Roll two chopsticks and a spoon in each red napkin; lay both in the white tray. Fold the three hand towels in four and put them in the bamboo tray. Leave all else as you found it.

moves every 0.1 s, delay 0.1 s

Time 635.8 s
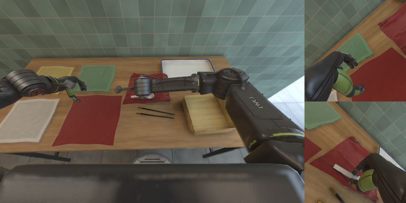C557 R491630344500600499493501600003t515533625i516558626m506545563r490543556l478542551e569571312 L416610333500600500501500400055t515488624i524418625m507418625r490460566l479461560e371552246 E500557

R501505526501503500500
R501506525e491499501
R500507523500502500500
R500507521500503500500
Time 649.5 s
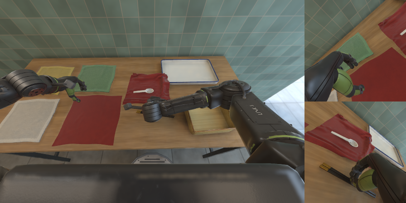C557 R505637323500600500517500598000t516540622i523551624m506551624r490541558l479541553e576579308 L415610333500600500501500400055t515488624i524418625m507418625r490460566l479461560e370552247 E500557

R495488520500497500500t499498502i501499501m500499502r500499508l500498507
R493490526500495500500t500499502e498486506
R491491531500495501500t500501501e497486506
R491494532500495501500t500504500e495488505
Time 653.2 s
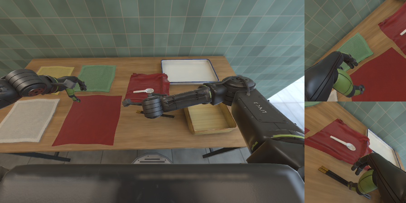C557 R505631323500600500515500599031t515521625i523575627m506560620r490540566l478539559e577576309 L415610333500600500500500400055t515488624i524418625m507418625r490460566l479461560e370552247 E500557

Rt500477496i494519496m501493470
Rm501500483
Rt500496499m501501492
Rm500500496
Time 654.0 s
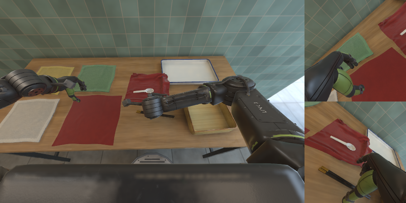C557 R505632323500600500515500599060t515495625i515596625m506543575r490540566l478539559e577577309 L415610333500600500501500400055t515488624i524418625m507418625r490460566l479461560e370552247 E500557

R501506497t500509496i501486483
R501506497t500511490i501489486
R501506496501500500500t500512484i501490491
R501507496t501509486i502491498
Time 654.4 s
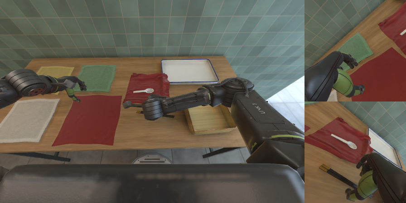C557 R505635322500600500515500599035t515510618i516576609m506543575r490540566l478539559e576579308 L415610333500600500501500400055t515488624i524418625m507418625r490460566l479461560e370552247 E500557

R502506497t501510492i501495500
R502504498t501510497i500495500
Rt500505499i500496500
R501500499
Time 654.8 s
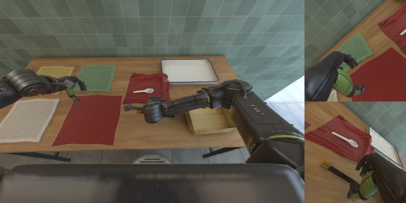C557 R506637321500600500515500599018t517523607i517569608m506543575r490540566l478539559e577580308 L415610333500600500501500400055t515488624i524418625m507418625r490460566l479461560e370552247 E500557

Rt501500500e499496502
Rt501503500
hold
R501501499t499500499i500499499
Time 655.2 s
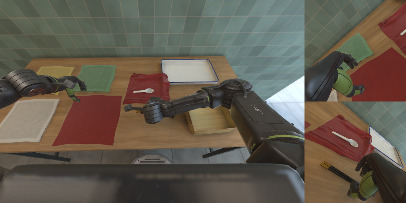C557 R506637321500600500515500599016t517524606i517567608m506543575r490540566l478539559e576579308 L415610333500600500501500400055t515488624i524418625m507418625r490460566l479461560e370552247 E500557

R501506499t500499500i500500499
R501511499t500502500
R501512499
R501512499
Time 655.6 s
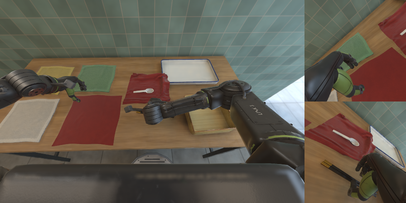C557 R506640321500600500515500599015t517525606i517566607m506543575r490540566l478539559e576581308 L415610333500600500501500400055t515488624i524418625m507418625r490460566l479461560e370552247 E500557

R501513499500499500500
R501511500
R501505500
R501501499
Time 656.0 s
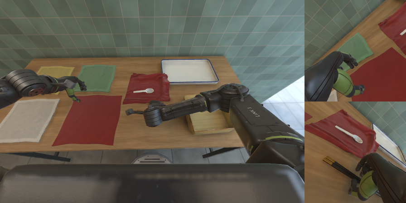C557 R506646321500600500515500599013t517527606i517567607m506543575r490540566l478539559e576583306 L415610333500600500501500400055t515488624i524418625m507418625r490460566l479461560e370552247 E500557

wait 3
R501499499
R501500499
R501501499
R501501499
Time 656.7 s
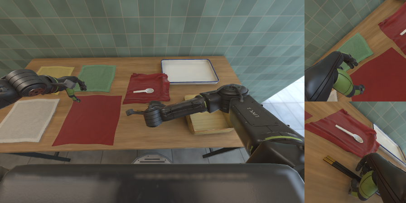C557 R506647321500600500515500599013t517527606i517567607m506543575r490540566l478539559e576584306 L415610333500600500501500400055t515488624i524418625m507418625r490460566l479461560e370552247 E500557

hold
R501500499
hold
hold
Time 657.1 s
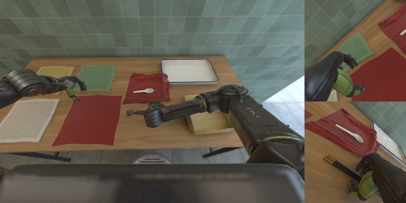C557 R506647321500600500515500599013t517527606i517567607m506543575r490540566l478539559e576584306 L415610333500600500501500400055t515488624i524418625m507418625r490460566l479461560e370552247 E500557

Rt500502500i500498500
Rt500504500i500496500
hold
Rt500503500i500496500
Ri500496500
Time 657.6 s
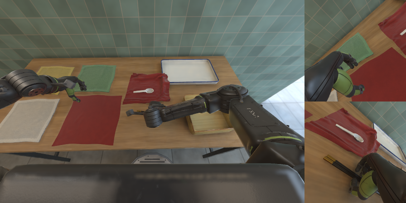C557 R506647321500600500515500599008t517531606i518563607m506543575r490540566l478539559e576584306 L415610333500600500501500400055t515488624i524418625m507418625r490460566l479461560e370552247 E500557

Rt500502500i500495500
Rt500502500i500495500
Rt501503500i501495500
Rt500500499i500499499m500500499
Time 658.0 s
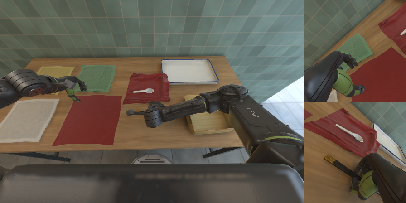C557 R506647321500600500515500599003t517533607i518559608m506543575r490540566l478539559e576584306 L415610333500600500501500400055t515488624i524418625m507418625r490460566l479461560e370552247 E500557

Rt501502498i501497498m500500497r500500498l501501498
Rm500500497r500500497
Rt501504498i501496498m500500497r500500497l501500497
Rm500500497r500500497l500500498
Rm500500497r500500497l500500498
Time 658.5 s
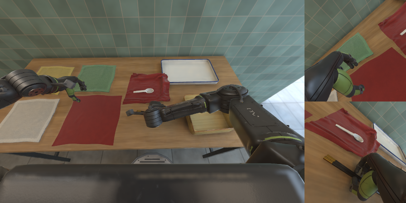C557 R506647321500600500515500599003t518533606i519559608m506543571r490540563l479539557e576584306 L415610333500600500501500400055t515488624i524418625m507418625r490460566l479461560e370552247 E500557

Rm500500497r500500497l500500498
Rm500500497l500501498
Rm500500497r500501498l500501498
Rt500503499m500501498l500501498
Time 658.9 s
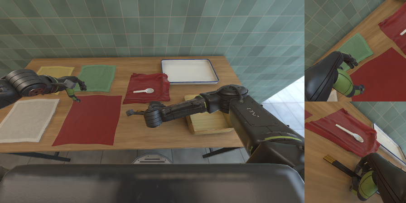C557 R506647321500600500515500599003t518533606i519559608m506543567r491540560l479540554e576584306 L415610333500600500501500400055t515488624i524418625m507418625r490460566l479461560e370552247 E500557

Rm500501498
Rr499501499l500501499
hold
Rr500501499
Rr500501499
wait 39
R501496499
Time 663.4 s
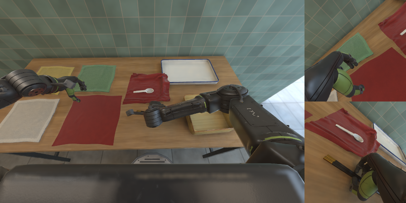C557 R506647321500600500515500599004t518533606i519559608m506544564r490542557l478542552e576584306 L415610333500600500501500400055t515488624i524418625m507418625r490460566l479461560e370552247 E500557

R501492499500501500500
R501490500
R500490499i500496498
R501490499t500504498
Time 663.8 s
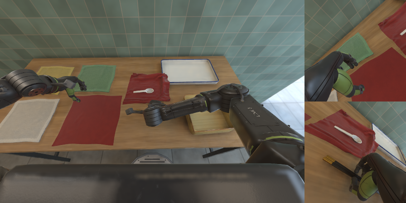C557 R506644321500600500515500599004t518533607i519559608m506544564r490542557l478542552e576583306 L415610333500600500501500400055t515488624i524418625m507418625r490460566l479461560e370552247 E500557

R501490499
R501490499
R501490499
R501493499
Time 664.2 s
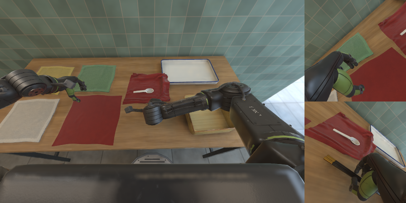C557 R506640321500600500515500599004t518533607i518559608m506544564r490542557l478542552e577581307 L415610333500600500501500400055t515488624i524418625m507418625r490460566l479461560e370552247 E500557

hold
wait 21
Ri501496499
hold
hold
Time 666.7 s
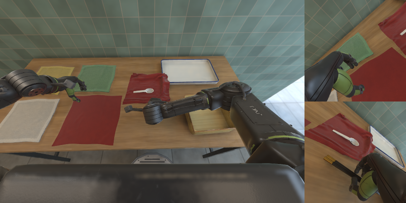C557 R506639321500600500515500599004t518533607i518559608m506544564r490542557l478542552e577581307 L415610333500600500501500400055t515488624i524418625m507418625r490460566l479461560e370552247 E500557

hold
Ri500496498
R500499500
R499496506500499501500
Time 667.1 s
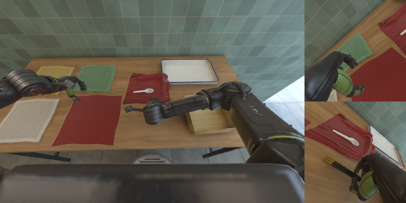C557 R506639321500600500515500599004t517533607i518559608m506544564r490542557l478542552e577581307 L415610333500600500501500400055t515488624i524418625m507418625r490460566l479461560e370552247 E500557

R497493513e499491504
R496492517500498500500
R495492519500497500500
R494493521500497500500
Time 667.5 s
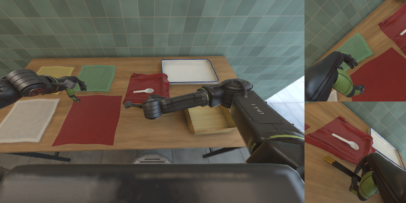C557 R504637327500600500513500599004t517533607i518559608m506544564r490542557l478542552e576578309 L415610333500600500501500400055t515488624i524418625m507418625r490460566l479461560e370552247 E500557

R494494523500497500500
R495495524500496500500
R495496524500496500500e496491504
R495498524500496500500e495492504
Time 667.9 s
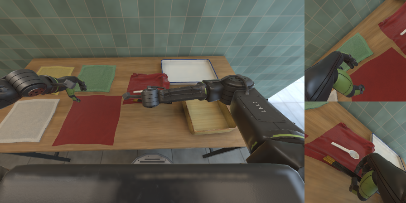C557 R502635337500600500508500600004t517533607i518559608m506544564r490542557l478542552e575575310 L415610333500600500501500400055t515488624i524418625m507418625r490460566l479461560e370552247 E500557

R494499524500496500500e494495503
R494501523500496501500e494497502
R495503523501495501500
R496505522501495500500
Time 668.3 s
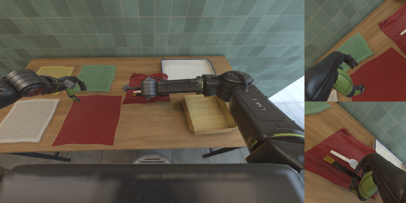C557 R499636348500600499502501600004t517533607i518559608m506544564r490542557l478542552e573573311 L415610333500600500501500400055t515488624i524418625m507418625r490460566l479461560e370552246 E500557

R496506520500496500500
R497506518500496500500t500504498
R497506517500496500500
R499504511
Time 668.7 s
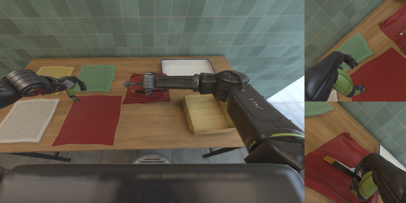C557 R497639357500600499495501600004t517533607i518559608m506544564r490542557l478542552e570573311 L415610333500600500501500400055t515488624i524418625m507418625r490460566l479461560e370552246 E500557

R500501503501499501500
hold
hold
hold
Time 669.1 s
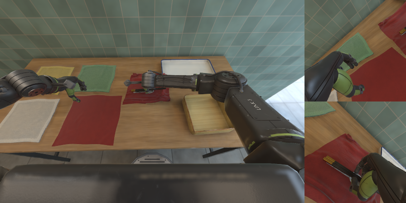C557 R496640360499600500493500600004t517533607i518559608m506544564r490542557l478542552e569574311 L416610333500600500501500400055t515488624i524418625m507418625r490460566l479461560e370552246 E500557

R501500499
R501502499500500499500
R501503498
R501503498
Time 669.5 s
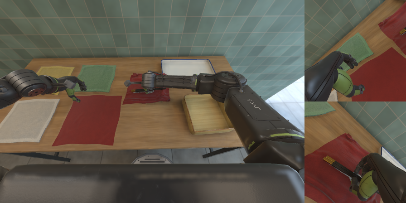C557 R496641360500600500493500600004t517533607i518559608m506544564r490542557l478542552e569574311 L415610333500600500501500400055t515488624i524418625m507418625r490460566l479461560e370552246 E500557

R501503499
R501503499
R501503499
R501502499
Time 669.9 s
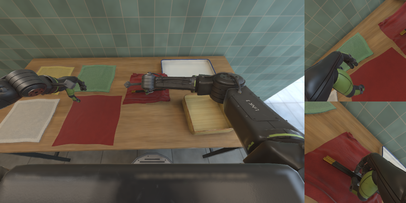C557 R496643360500600500493500600004t517533607i518559608m506544564r490542557l478542552e568575311 L415610333500600500501500400055t515488624i524418625m507418625r490460566l479461560e370552246 E500557

R501501499
R501501499
R501501499
R501499499
